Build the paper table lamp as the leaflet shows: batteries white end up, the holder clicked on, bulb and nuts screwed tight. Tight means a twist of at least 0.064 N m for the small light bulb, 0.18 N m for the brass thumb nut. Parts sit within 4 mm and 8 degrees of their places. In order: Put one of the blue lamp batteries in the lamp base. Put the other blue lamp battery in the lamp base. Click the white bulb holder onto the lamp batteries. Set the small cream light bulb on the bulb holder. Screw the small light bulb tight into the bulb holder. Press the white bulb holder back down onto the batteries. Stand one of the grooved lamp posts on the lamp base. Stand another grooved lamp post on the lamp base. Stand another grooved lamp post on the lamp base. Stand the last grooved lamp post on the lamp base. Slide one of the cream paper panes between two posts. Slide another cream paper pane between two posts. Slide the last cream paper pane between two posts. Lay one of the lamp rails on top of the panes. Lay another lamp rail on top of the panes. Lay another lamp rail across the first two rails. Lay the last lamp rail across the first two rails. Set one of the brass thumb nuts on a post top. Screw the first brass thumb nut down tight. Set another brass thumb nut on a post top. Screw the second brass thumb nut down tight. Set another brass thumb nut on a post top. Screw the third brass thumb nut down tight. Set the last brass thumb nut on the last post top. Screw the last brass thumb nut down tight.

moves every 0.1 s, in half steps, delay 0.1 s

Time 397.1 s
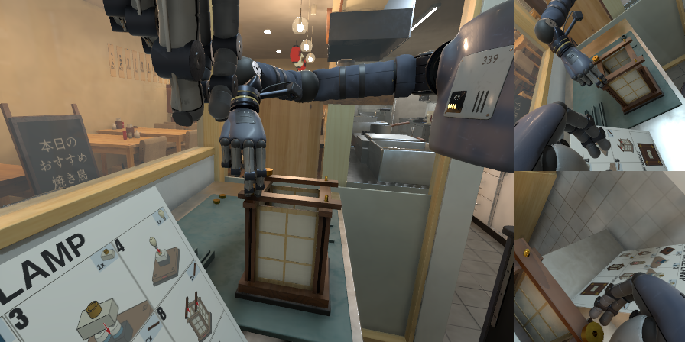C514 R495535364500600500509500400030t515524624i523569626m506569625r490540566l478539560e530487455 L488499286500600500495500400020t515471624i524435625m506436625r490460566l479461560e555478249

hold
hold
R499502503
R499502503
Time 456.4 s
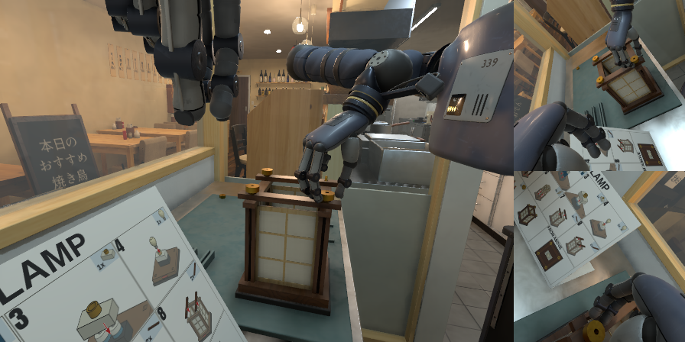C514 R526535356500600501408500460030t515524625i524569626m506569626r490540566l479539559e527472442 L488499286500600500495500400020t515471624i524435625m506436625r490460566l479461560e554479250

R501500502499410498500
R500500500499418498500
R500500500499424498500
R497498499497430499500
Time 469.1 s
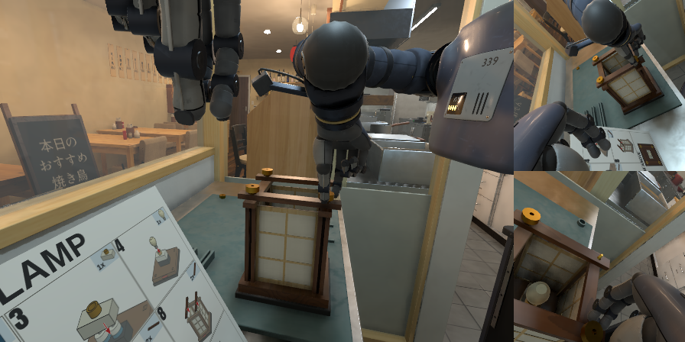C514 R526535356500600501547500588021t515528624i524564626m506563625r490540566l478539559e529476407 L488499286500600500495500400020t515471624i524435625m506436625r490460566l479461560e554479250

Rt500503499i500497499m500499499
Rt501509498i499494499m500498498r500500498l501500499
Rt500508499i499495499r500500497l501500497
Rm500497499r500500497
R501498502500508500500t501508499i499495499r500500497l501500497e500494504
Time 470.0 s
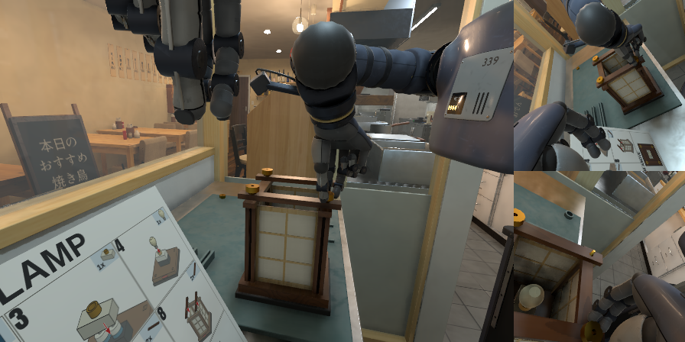C514 R526535356499600500562500578018t514529624i524563626m506560625r490540561l479539555e528476409 L488499286500600500495500400020t515471624i524435625m506436625r490460566l479461560e554478250

R500500500500594500500l500501498e489510555 Le500502500
R501500502500604500500t503512497r500501498
R501500502500608500500t503514497i499492498l500501499e491508587
R501500502497608499500t503515496m500494497l500501499
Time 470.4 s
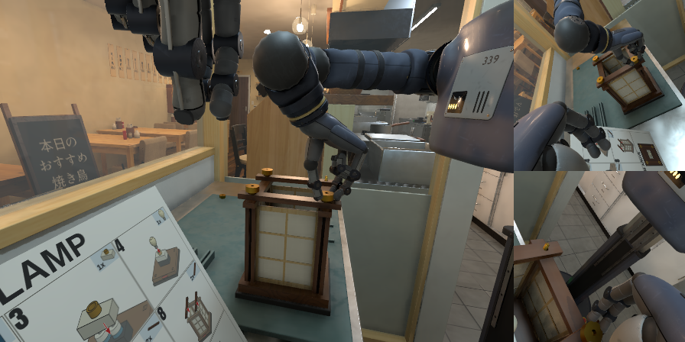C514 R526535356500600500598500522017t514529624i524562626m506560625r491540558l479540552e526479420 L488499286500600500495500400020t515471624i524435625m506436625r490460566l479461560e554479250

R500500500498606501500r499501499e502496602
R500500500500606500500l500501499
R500500500498608501500t504514496r499501499e515474592
R503500501498604501500 Le500500500
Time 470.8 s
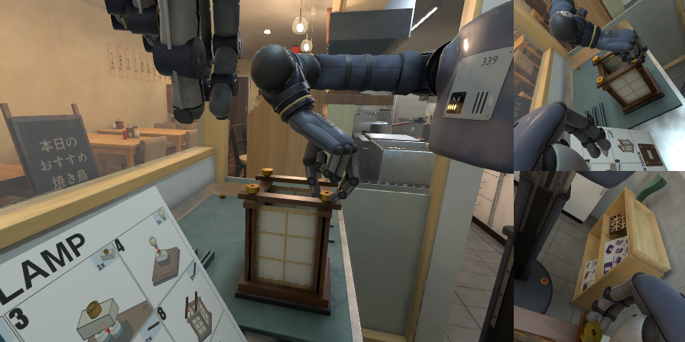C514 R526535356500600501582501443017t514529624i525562626m506560625r490541557l478541551e526478440 L488498286500600500495500400020t515471624i524435625m506436625r490460566l479461560e554479250

R503498501497594499500
R502500499498584501500i498492497m499495498r500502499e520418530
R504500498498564501500
R504500498498548501500
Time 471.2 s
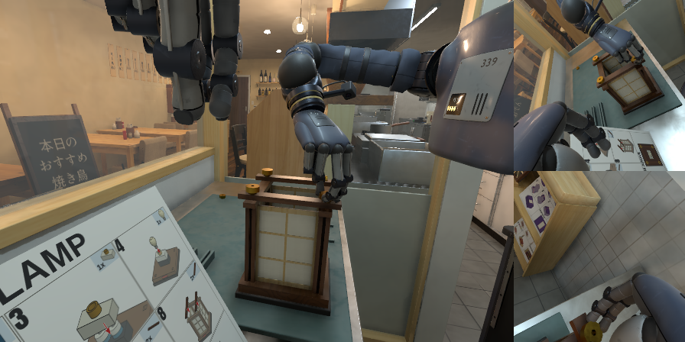C514 R526535356500600501523501403017t513529624i524562626m506559625r490542556l478542551e530465453 L488499287500600500495500400020t515471624i524435625m506436625r490460566l479461560e554479250

R502500499501540502500t506515496e517422479
R502500499501538502500
R502500499500538500500
R504500500500540500500e518446468
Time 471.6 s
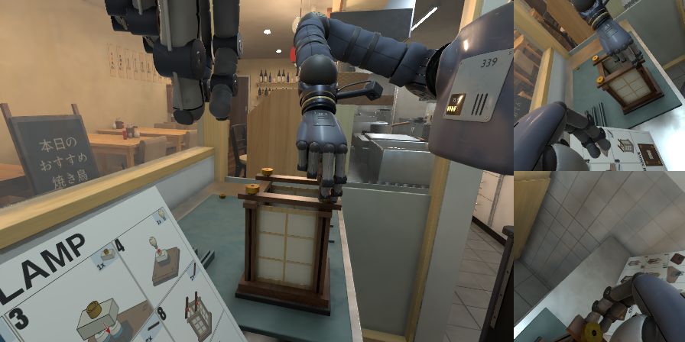C514 R526535356500600500490500401017t512529624i524561625m506559625r490543556l478542551e534448449 L488499287500600500495500400020t515471624i524435625m506436625r490460566l479461560e554479250

R504500500500542500500t508515496e501496497
R502500499500540500500
R500498500498526501500
hold
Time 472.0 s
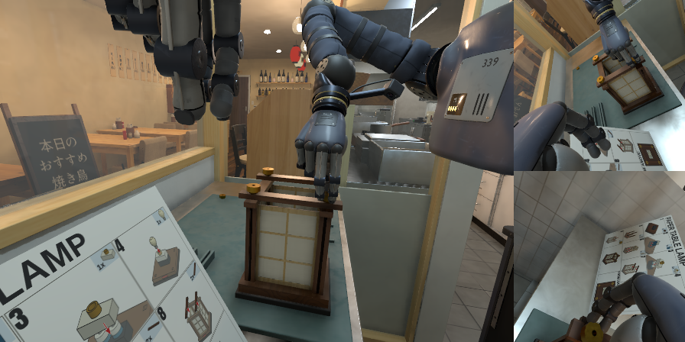C514 R526535356501600500461500408016t512529624i524561625m506559625r490543556l478542551e535444447 L488499286500600500495500400020t515471624i524435625m506436625r490460566l479461560e554479250

hold
Rt509515496m500495499
Rt507512497i499494498m500497499
Rt502504499i500498499m500499499
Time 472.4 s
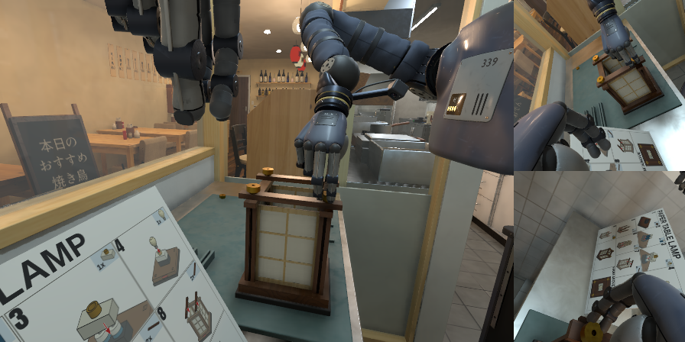C514 R526535356500600500457500410016t513529624i524561625m506559625r490543556l478542551e535446447 L488499286500600500495500400020t515471624i524435625m506436625r490460566l479461560e554479250

Rt500499500i500501500m500501500
Rt500498500i500502500m500502500
Rt501497500i500503500m500503500
Rt501496500i500504500m500504500
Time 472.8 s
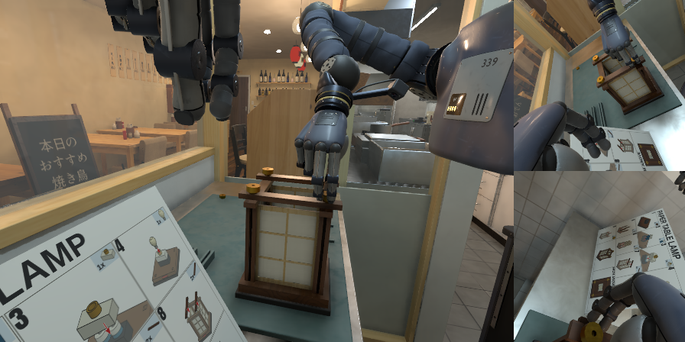C514 R526535356500600499457500410021t512527624i524563625m506562625r490543556l478542551e535446447 L488499286500600500495500400020t515471624i524435625m506436625r490460566l479461560e554479250

R500500500t502496500i500505500m500507500r500498504l500498504
Rt502497500i499504500l500499503
Rt502501500r500498507l501498506
Rr500500504l501500503
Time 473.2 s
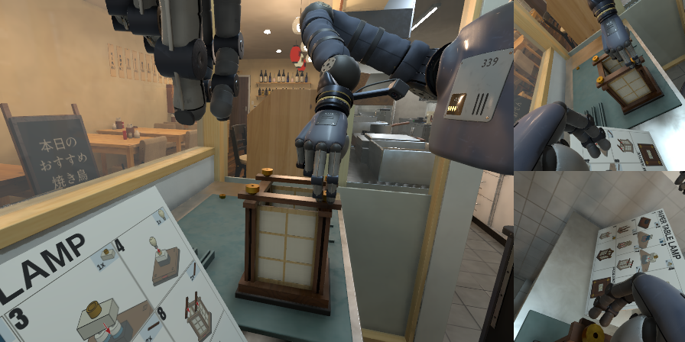C514 R526535356500600500457500410031t514522624i524569625m506568625r490541559l478540554e535446447 L488499286500600500495500400020t515471624i524435625m506436625r490460566l479461560e554479250

Rr500500504l500500503
R500502500502492499500l500500502
R498502501500486500500m501500500r500500502
R498500501501490502500r500500502
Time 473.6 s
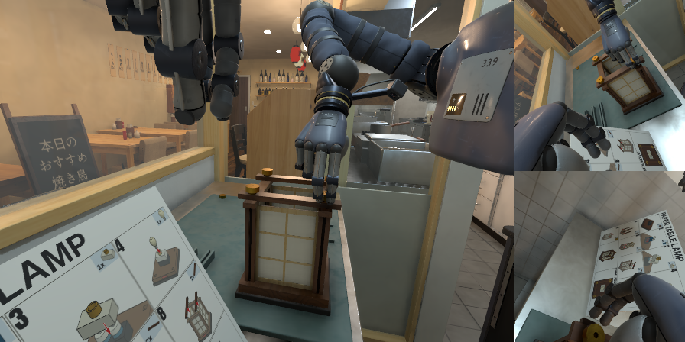C514 R526535356500600500461500408030t515524624i523569625m506569625r490541564l478540558e535445447 L488499286500600500495500400020t515471624i524435625m506436625r490460566l479461560e554479250

Rl501500501
Rr500499501
hold
Rt500504500i500497500m500496500
R501500502i500496500m500495500l500499501
R499502503t500501500i500496500m500495500
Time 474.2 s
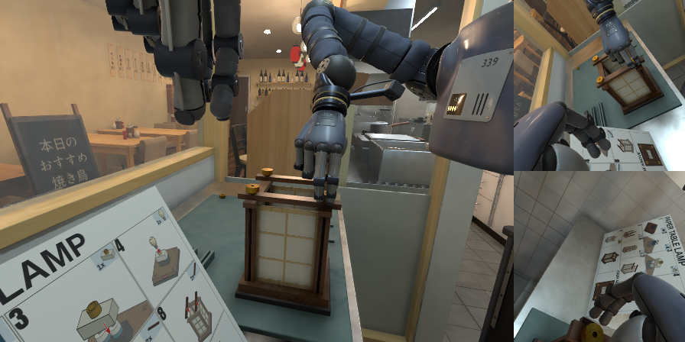C514 R526535356500600500463500407028t515525624i523568625m507568625r490540566l479540559e535444446 L488499286500600500495500400020t515471624i524435625m506436625r490460566l479461560e554479250

Rt500499500i500496500m500495500
Ri500496500m500495500
Ri500496500m500495500
Ri500495500m500495500
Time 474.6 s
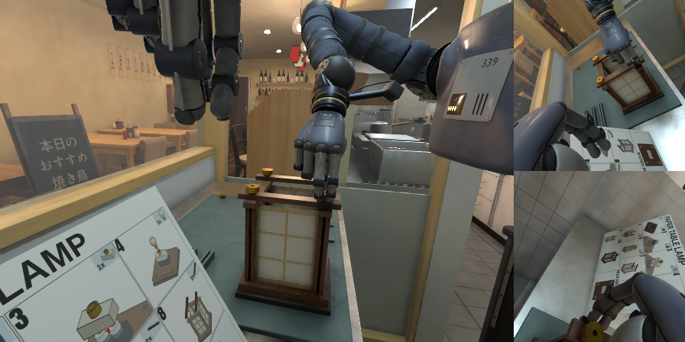C514 R526535356500600500463500407022t515525624i524563625m507561625r490540566l479539560e535444447 L488499286500600500495500400020t515471624i524435625m506436625r490460566l479461560e554479250

Rt500501500i500499500m500499500
Rt501510498i499497499m499496498r500500499l500501499
Rt502519495i499493497m499492496r500500497l501500497
R501500502500502500500t503526492i498488496m499488494l501500497
R501500502500510500500i498488495r500500497l501500497
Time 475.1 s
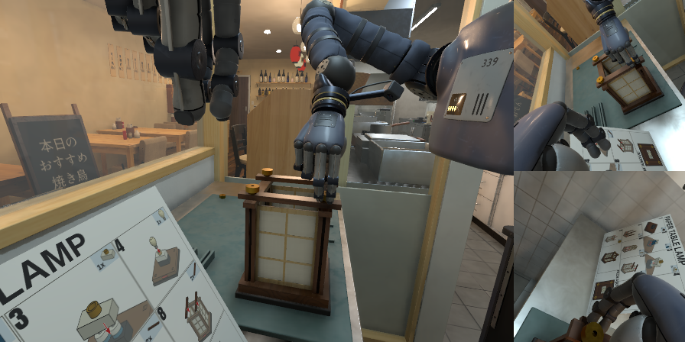C514 R526535356500600500463500407017t515528624i524561625m506559625r490540564l479539558e535444446 L488499286500600500495500400020t515471624i524435625m506436625r490460566l479461560e554479250

R503500501500520500500t503525492i498486495m499487494r500500497l501500497
R501500502500524500500r500500497
R500500500500524500500t505525491r500500497l500500498
R501500502500526500500
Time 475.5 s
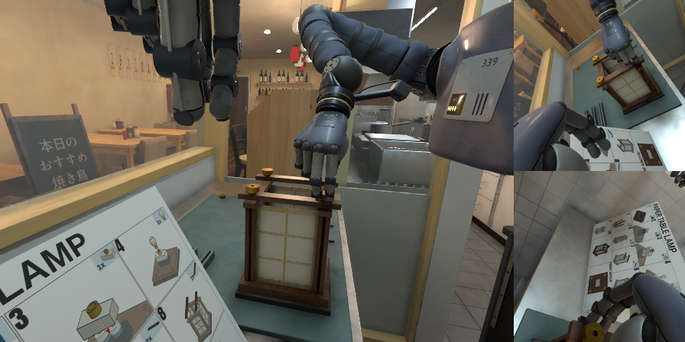C514 R526535356500600500450500413016t512529624i524560625m506559625r490540561l480539555e534447448 L488499286500600500495500400020t515471624i524435625m506436625r490460566l479461560e554479250

R501500502500526500500r500501497l500501498
R500500500500524500500
R501500502500524500500e497502488
R501500502500526500500t508525491m500486493r500501499l500501499
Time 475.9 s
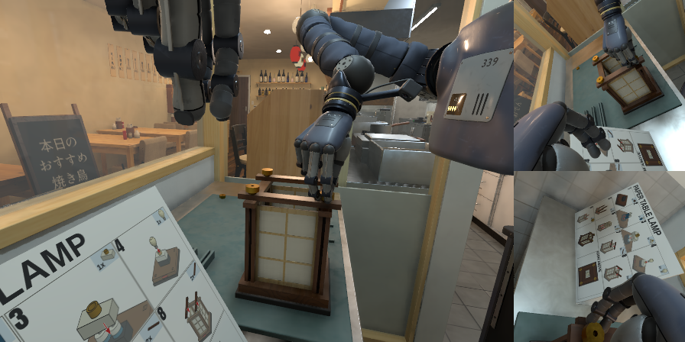C514 R526535356500600500435500424015t511529624i524559625m506559625r490540558l479540553e533450447 L488499286500600500495500400020t515471624i524435625m506436625r490460566l479461560e554479250

R500500500500526500500
R501500502500524500500
R503500501500524500500t509525491r499501499l500501499
R503500501500524500500
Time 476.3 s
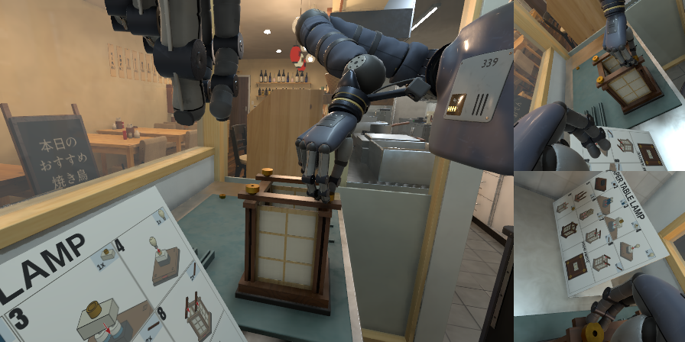C514 R526535356500600500422500438015t511529624i525559625m508559625r490541557l479541552e532451444 L488499286500600500495500400020t515471624i524435625m506436625r490460566l479461560e554479250

R503500501500524500500
Rt511525491m498485493r500502499
hold
R502500499500502500500
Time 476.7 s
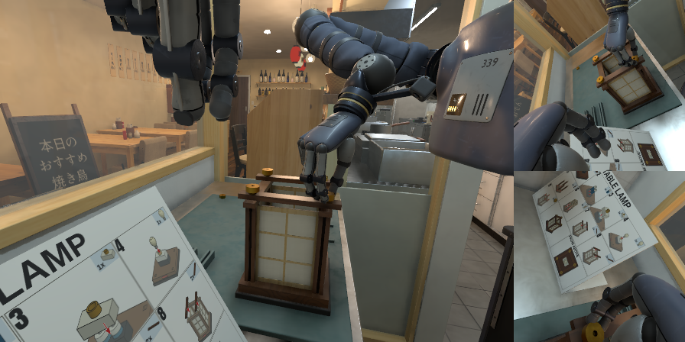C514 R526535356500600500414500449016t511529624i525559625m508559625r490543556l478542551e531452441 L488499286500600500495500400020t515471624i524435625m506436625r490460566l479461560e554479250

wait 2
Rt509520494i497490497m498488495
Rt503507499i499497499m499496499
Rt500499500i500501500m500501500
Rt500498500i501502500m501502500
R501500502t501497500i500503500m501503500
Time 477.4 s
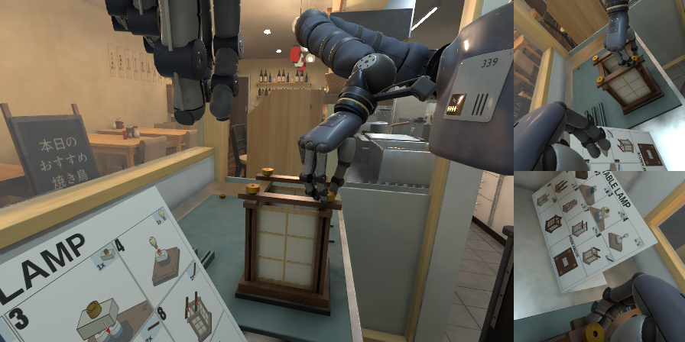C514 R526535356500600500414500449018t511527624i525560625m507561626r490543556l478542551e531452440 L488499286500600500495500400020t515471624i524435625m506436625r490460566l479461560e554479250

Rt501496500i500504500m500504500
Rt503495500i499507500m499509499r500498504l500498504
Rt503499500m499507499r500499503l500499503
Rm499504500r500498506l501498506
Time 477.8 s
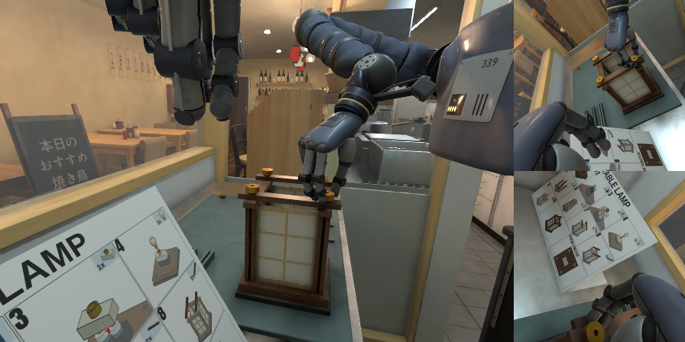C514 R526535356500600500414500449028t512523624i525565625m508566626r490543557l478541552e531452440 L488499286500600500495500400020t515471624i524435625m506436625r490460566l479461560e554479250

Rm499500500
R500500500500498500500t501501500r500500504l500500503
R500498500500484500500r500500502l500500502e505492506
R499498498500466500500r500500502l500500502
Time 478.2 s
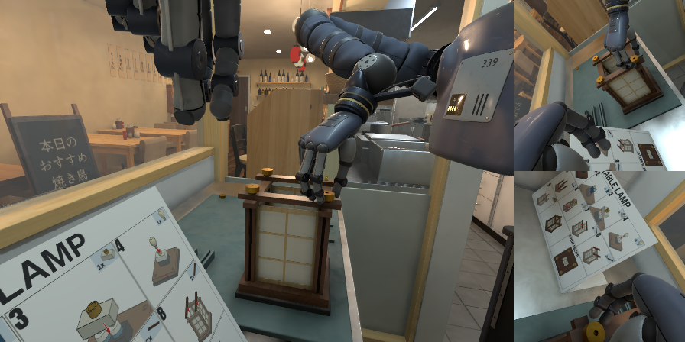C514 R526535356500600500414500449031t514524624i524569625m506570625r490541563l479539557e531452441 L488499286500600500495500400020t515471624i524435625m506436625r490460566l479461560e554479250

R499498498500442500500
R498500501502426499500r500500502e514482536
R498498501500450500500r500499501
R500498500498482501500r500499501
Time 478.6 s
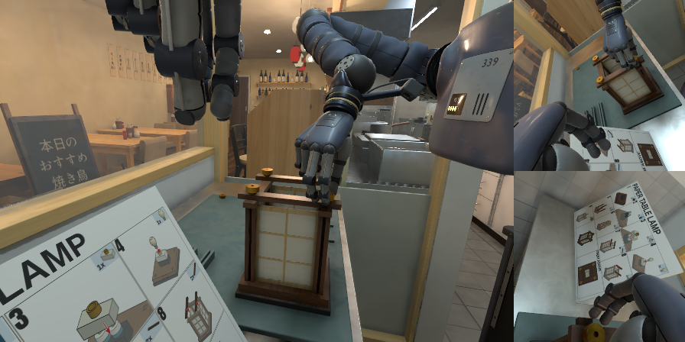C514 R526535356500600501441501419030t515524624i524569625m506570625r490541565l478539559e533449447 L488499286500600500495500400020t515471624i524435625m506436625r490460566l479461560e554479250

hold
hold
Rt500503500i500496500m500496500
R501500502t500504500i500495500m500495500
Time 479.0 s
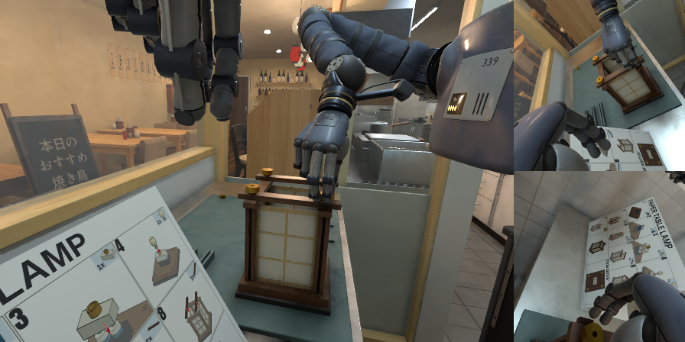C514 R526535356500600500448500415030t515524624i524569625m506570625r490540566l478539559e534448448 L488499286500600500495500400020t515471624i524435625m506436625r490460566l479461560e554479250

Ri500495500m500495500
Rt500501500i500495500m500495500
Rt500498500i500495500m500495500
Ri500495500m500495500
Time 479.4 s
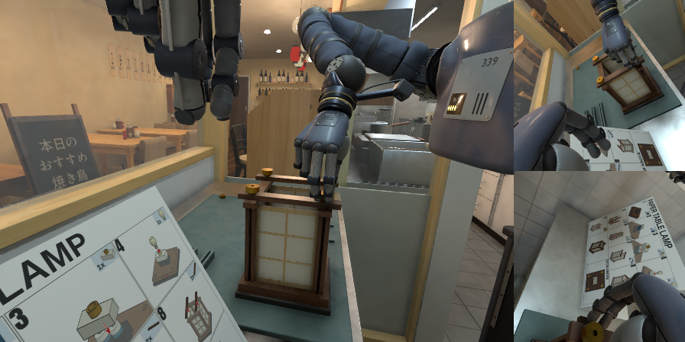C514 R526535356500600500448500415022t515527624i524563625m506564625r490540566l478539559e534448448 L488499286500600500495500400020t515471624i524435625m506436625r490460566l479461560e554479250

Rt501500500i499499500m500499500
Rt501511498i499495498m500496498r500500499l501500499
Rt502521495i498491497m500492496r500500497l501500497
R501500502500502500500t502526491i498487495m499489494
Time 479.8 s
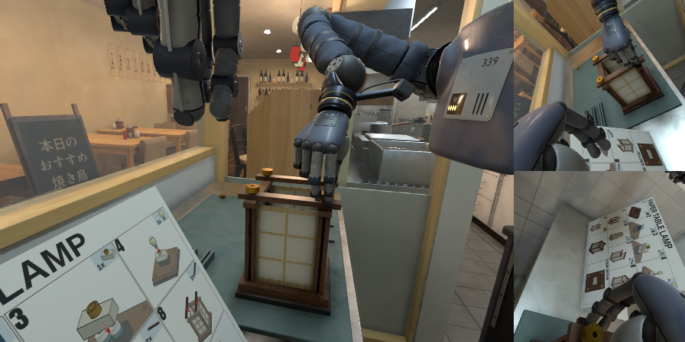C514 R526535356500600500448500415020t515526624i524561626m506561625r490540566l479539559e534448448 L488499286500600500495500400020t515471624i524435625m506436625r490460566l479461560e554479250

R501500502500512500500r500500497l500500497
R500500500500520500500t502525492i497485495m499487495r500500497l500500498
R500500500500524500500t503524492l501501498
R500500500500526500500r500500497l501501498
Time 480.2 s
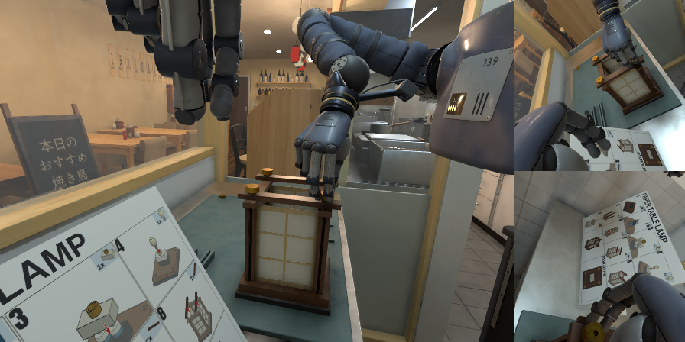C514 R526535356500600500441500419016t514529624i524560625m505560624r490540562l479539556e533450447 L488499286500600500495500400020t515471624i524435625m506436625r490460566l479461560e554479250

R499500503500526500500e498502486
R499500503500526500500t507525491r500501497l500500498
R499500503500526500500
R499502503500526500500
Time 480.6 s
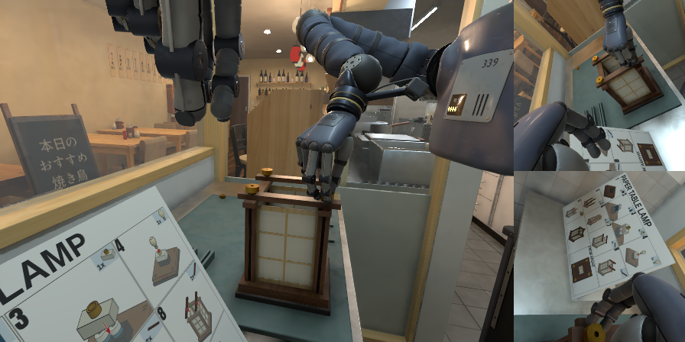C514 R526535356500600500427500432015t510529624i524559625m505560625r490540559l479540553e532451445 L488499286500600500495500400020t515471624i524435625m506436625r490460566l479461560e554479250

R501502502500526500500t510525492m500487494r499501498l500501499
R501500502502524499500
R499500503502516499500
Rt512525491i497486494r500502499l500501499
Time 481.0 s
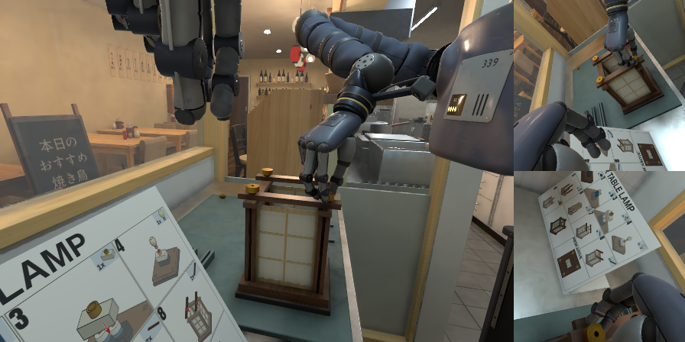C514 R526535356500600500415500447015t510529624i524559626m505560625r490541557l479541552e531452441 L488499286500600500495500400020t515471624i524435625m506436625r490460566l479461560e554479250

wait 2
Rt507513497i498493498m500494497r499500500
Rt499500500i499500500m500499500r500499500
Rt500498500i500501500m500501500
Rt500497500i500502500m500503500
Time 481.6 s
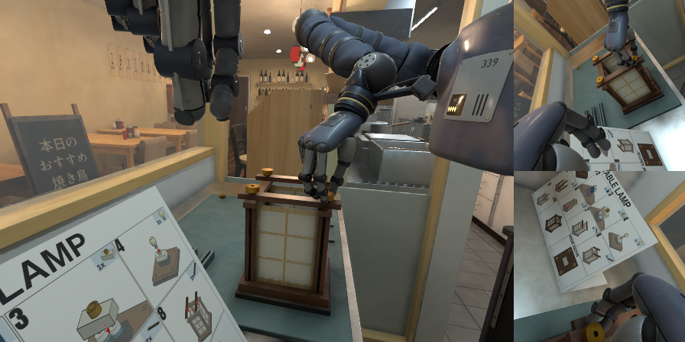C514 R526535356500600500414500449017t510528624i524560626m505560625r490543556l478542551e531452440 L488499286500600500495500400020t515471624i524435625m506436625r490460566l479461560e554479250

Rt501497500i500503500m500504500
Rt502494500i500509500m500508500r500499502l500499501
Rt503498501r500499503l501498505
Rt504500501i500505500m501504500r500499507l500499503
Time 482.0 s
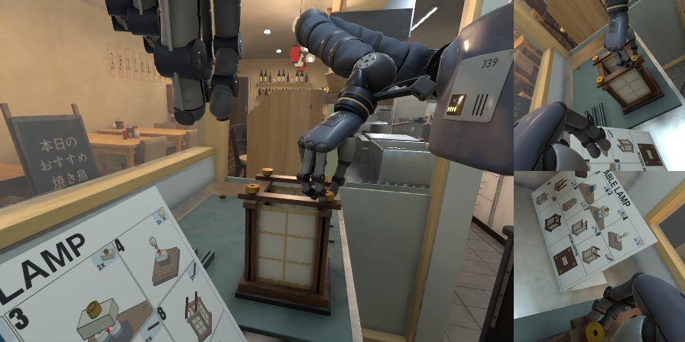C514 R526535356500600500414500450026t510524624i524565626m505565626r490542556l478542551e531452440 L488499286500600500495500400020t515471624i524435625m506436625r490460566l479461560e554479250

Rr500499506l501499505
Rt502501500l500499504
R500500500500492500500r500500502
R500498500500476500500r500500502l500499502e505494515
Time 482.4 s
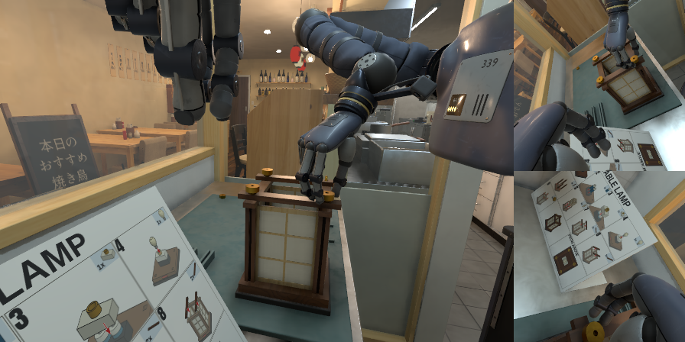C514 R526535356500600500414500450031t514524625i524570626m506569626r490540563l479540557e531452440 L488499286500600500495500400020t515471624i524435625m506436625r490460566l479461560e554479250

R500498500500454500500t501500500r500500502
R500500500500428500500r500500502l501500501e513484540
R498500501498434501500
R497496499498468501500
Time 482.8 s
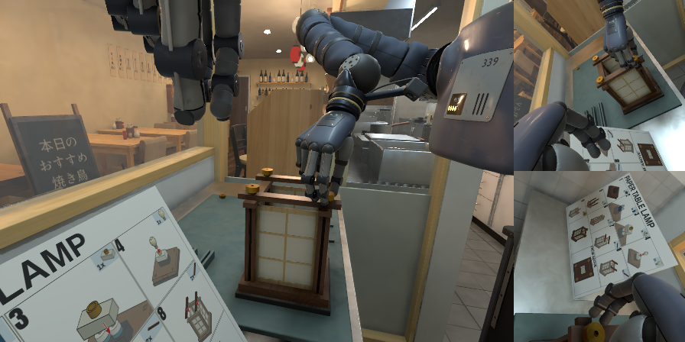C514 R526535356500600501436501423030t515524625i524570626m506569626r490540566l479539559e533450446 L488499286500600500495500400020t515471624i524435625m506436625r490460566l479461560e554479250

hold
R500500500
hold
hold
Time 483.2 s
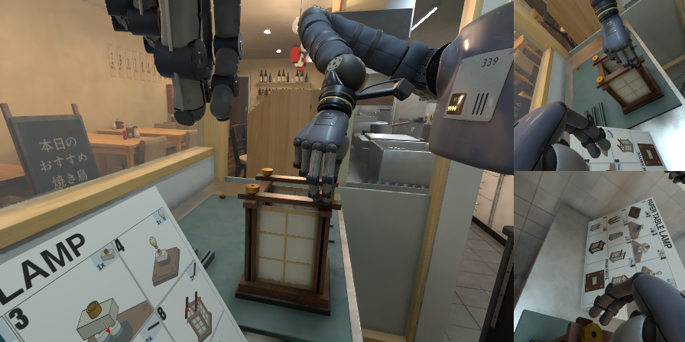C514 R526535356500600500448500415030t515524625i524570626m506569626r490540566l479539559e534448448 L488499286500600500495500400020t515471624i524435625m506436625r490460566l479461560e554479250

R503500503t500506500i499493500m500494500
R503502503
Rt500506500i500493500m500494500
Rt500500499i500493500m500494500
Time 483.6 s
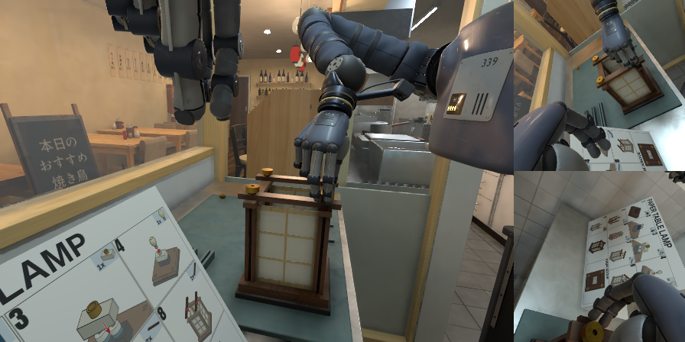C514 R526535356500600500448500415022t515528625i524565626m506565626r490540566l479539559e534449448 L488499286500600500495500400020t515471624i524435625m506436625r490460566l479461560e554479250

Rt500502499i500497499m500499499
Rt501513496i499494497m500495497r500500499l500500499
Rt502523493i498491496m499492496r500500497l500500497
Rt503528490i498487495m499489495
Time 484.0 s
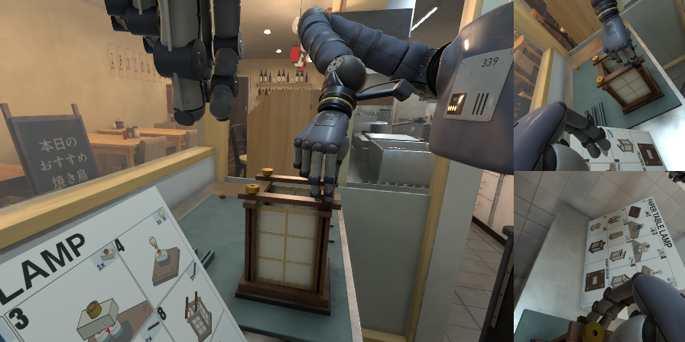C514 R526535356500600500447500415019t515528624i524562626m506562625r490540566l479539559e534449448 L488499286500600500495500400020t515471624i524435625m506436625r490460566l479461560e554479250

Rr500500497l501500497
Rm500489495r500500497l501501498
R499498498500510500500r500500497l501501498
R500498500500522500500r500500497l500500498
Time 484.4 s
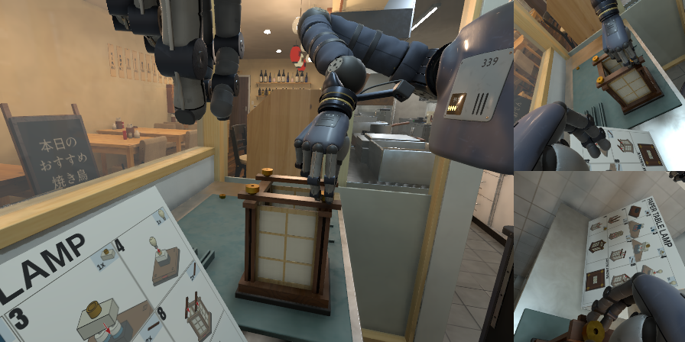C514 R526535356500600500447500415016t515531624i525562625m506562625r490540562l479539555e534449448 L488499286500600500495500400020t515471624i524435625m506436625r490460566l479461560e554479250

R500500500500524500500
R500500500500524500500r500501497l500500498
R500500500500526500500
R500500500500526500500
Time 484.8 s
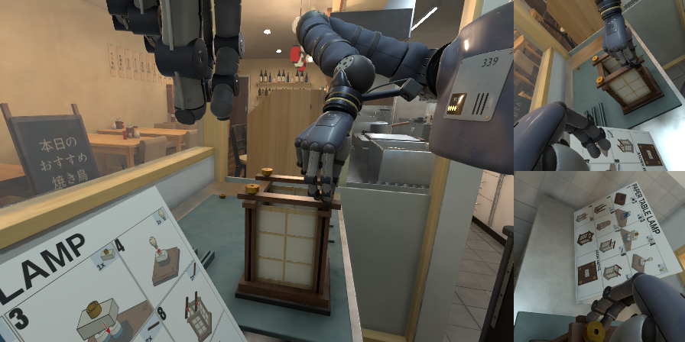C514 R526535356500600500434500425016t513531624i525561625m506562625r490540559l479540553e532451447 L488499286500600500495500400020t515471624i524435625m506436625r490460566l479461560e554479250

R500500500500526500500t507525491r499501499l500501499e497498479
R500500500500526500500
R498500501501526502500t510525491m500488495r500501499
R499500503500524500500
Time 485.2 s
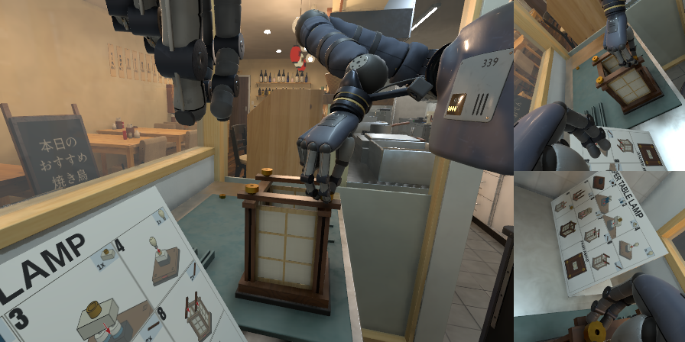C514 R526535356500600500420500440015t510531623i525560625m506563625r490541557l479541552e532451443 L488499286500600500495500400020t515471624i524435625m506436625r490460566l479461560e554479250

R499500503500516500500t512525491i496488496r500501499l500501499
hold
Rt514525491r499501499
hold
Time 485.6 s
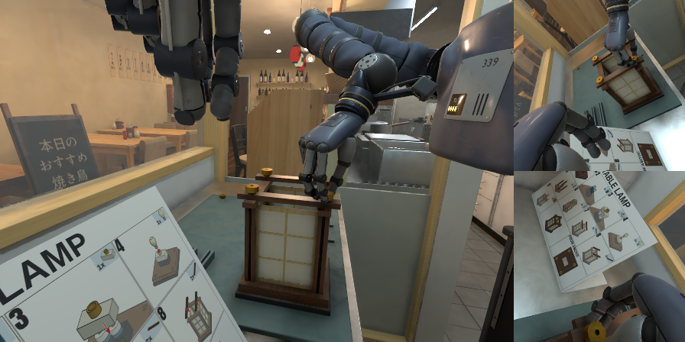C514 R526535356500600500414500449016t509531623i524561625m507563625r490542556l478542551e531452441 L488499286500600500495500400020t515471624i524435625m506436625r490460566l479461560e554479250

Rt511519494i498489496m499491496
Rt502507498i499496499m500498499
Rt498500500i500501500m500502501r501500500
Rt498498500i500502500m500503501
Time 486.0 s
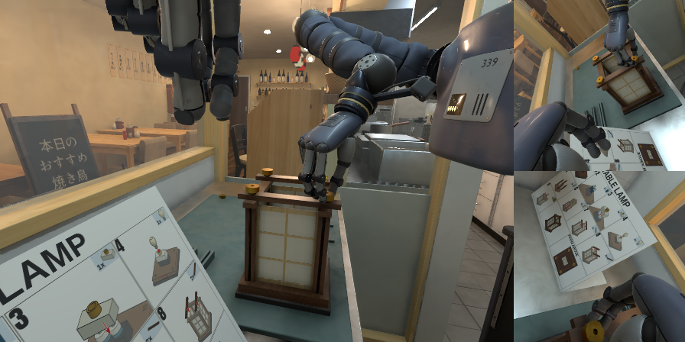C514 R526535357500600500414500449017t511530624i524562626m507562625r490543556l478542551e531452441 L488499286500600500495500400020t515471624i524435625m506436625r490460566l479461560e554479250

Rt499497500i500503500m500504500
Rt500496500i500504500m500505500
Rt503496500i500505500m500505500r500498504l500498504
Rt504497500r499499504l500499503
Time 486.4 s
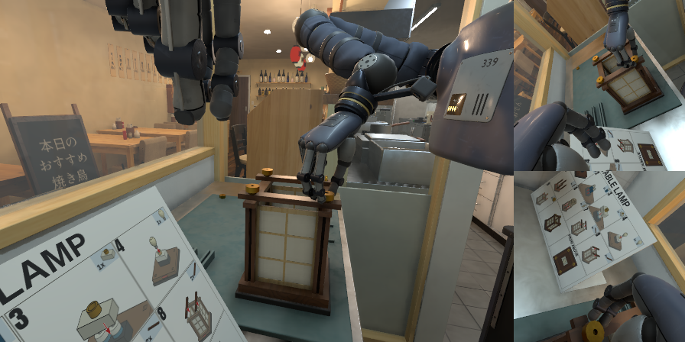C514 R526535357500600500414500450026t510526624i524566626m507567625r491543556l478542551e531452441 L488499286500600500495500400020t515471624i524435625m506436625r490460566l479461560e554479250

Rt504499501m499501500r499500505l501498505
Rr500499505l500499503
R500500500500496500500t502500500r500499505
R500500500500482500500r500498503l500500502
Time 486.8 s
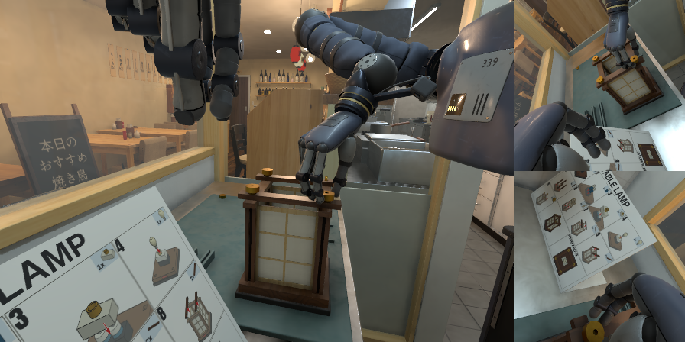C514 R526535356500600500414500449030t514524625i524569626m506569625r490541563l478539556e531452441 L488499286500600500495500400020t515471624i524435625m506436625r490460566l479461560e554479250

R500500500500466500500r500500502
R500498500500458500500l501500502e508492527
R498498501500458500500
R497500499500458500500r500500501l500500501
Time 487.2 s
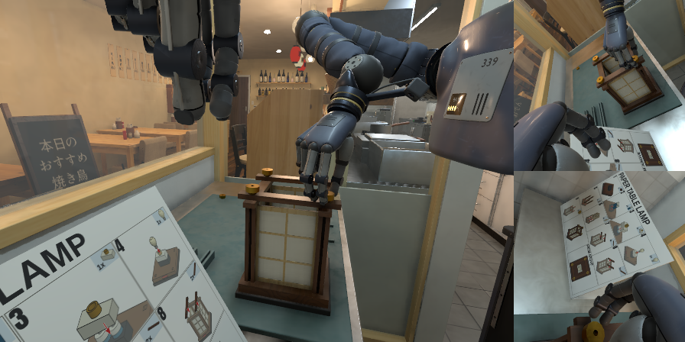C514 R526535356500600500430500429030t515524624i524569626m506569625r490540566l479539558e532451445 L488499286500600500495500400020t515471624i524435625m506436625r490460566l479461560e554479250

R499500498499462498500l500500501
R499498498499476498500
R498498501498492501500
hold
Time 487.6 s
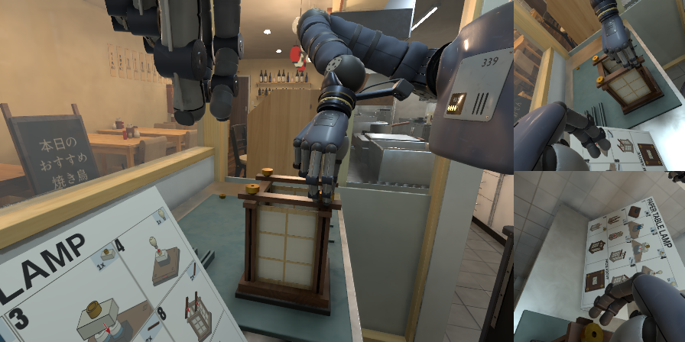C514 R526535356500600500448500415030t515524624i524569626m506569625r490540566l478539559e533449448 L488499286500600500495500400020t515471624i524435625m506436625r490460566l479461560e554479250

hold
hold
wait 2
R500502500
hold
